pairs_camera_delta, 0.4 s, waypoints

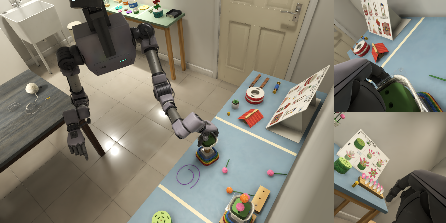R -423 227 1144, 17 94 28, 37 20 -91, 32, tips 15 14 125, 23 79 126, 5 43 74, -11 40 66, -27 37 59. L 217 148 1185, 3 69 72, -82 43 -38, 91, tips 15 16 121, 25 -92 126, 5 -89 126, -14 -88 122, -36 -86 108. Base. Camera 1151, -13 -67 -73

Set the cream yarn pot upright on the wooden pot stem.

R: position x=+0 y=+0 z=+0 grip=-1 thumb thumb_x=+0 thumb_y=+0 thumb_z=+0 index index_x=+0 index_y=+0 index_z=+0 middle middle_x=+0 middle_y=+0 middle_z=+0 ring ring_x=+0 ring_y=+0 ring_z=+0 little little_x=+0 little_y=+0 little_z=-1 | L: position x=+1 y=+7 z=+7 rotation rx=-0.7 ry=-0.9 rz=+0.3 grip=-15 thumb thumb_x=-2 thumb_y=-9 thumb_z=+2 index index_x=+2 index_y=+6 index_z=+1 middle middle_x=+1 middle_y=+16 middle_z=-2 ring ring_x=+0 ring_y=+3 ring_z=+0 little little_x=-5 little_y=+2 little_z=+0
